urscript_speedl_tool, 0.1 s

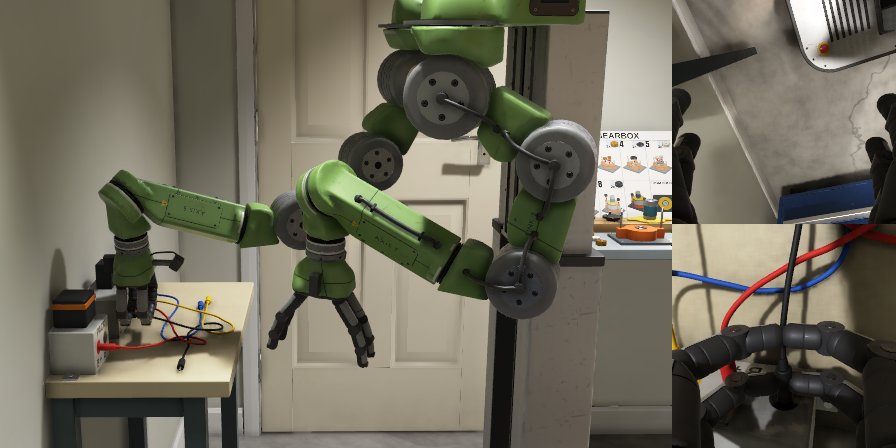R -363 519 1482, -1 97 24, 1 24 -97, 0, tips 18 -6 131, 18 6 131, -18 10 129, -18 -11 129. L -21 473 1234, -4 100 9, 95 7 -32, 126, tips 18 74 147, 18 -74 147, -18 -74 147, -18 74 147. Base. Camera 550, 0 22 98, 100 -1 0

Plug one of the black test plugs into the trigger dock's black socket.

speedl(in_tool([0.006, 0.001, 0.005, 0.00, 0.00, 0.00]), a=5) # right
rq_move(255) # right
set_thumb([0.000, -0.070, 0.060]) # right
set_index([0.000, 0.088, 0.094]) # right
set_middle([0.000, 0.076, 0.083]) # right
set_ring([0.000, -0.075, 0.085]) # right
speedl(in_tool([0.000, 0.000, 0.000, 0.00, 0.00, 0.00]), a=5) # left
rq_move(0) # left
set_thumb([0.000, 0.000, 0.000]) # left
set_index([0.000, 0.000, 0.000]) # left
set_middle([0.000, 0.000, 0.000]) # left
set_ring([0.000, 0.000, 0.000]) # left
set_base([0.000, 0.000, 0.00])
